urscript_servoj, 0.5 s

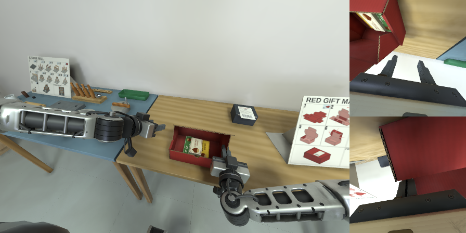R joints 64 33 -120 120 -31 -98 115, 442 -114 856, 99 -1 -15, 1 100 0, 2. L joints 92 67 -115 136 17 -50 85, 448 178 920, 76 -27 -59, 30 95 -6, 54. Torso joints 380. Base. Camera 122 20 1262, 74 18 -64, 24 -97 0
servoj([1.1215, 0.5737, -2.0979, 2.0922, -0.5466, -1.7186, 2.0076]) # right
rq_move(250) # right
servoj([1.6057, 1.1659, -2.0050, 2.3736, 0.3024, -0.8675, 1.4831]) # left
rq_move(129) # left
set_torso([0.380])
set_base([0.000, 0.000, 0.0000])

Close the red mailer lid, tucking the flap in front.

servoj([1.1303, 0.5724, -2.1012, 2.0971, -0.5361, -1.7204, 2.0092]) # right
rq_move(255) # right
servoj([2.0035, 1.0508, -2.0667, 2.1210, 1.4385, -0.7442, 0.6051]) # left
set_torso([0.378])
set_base([0.000, 0.000, -0.0001])
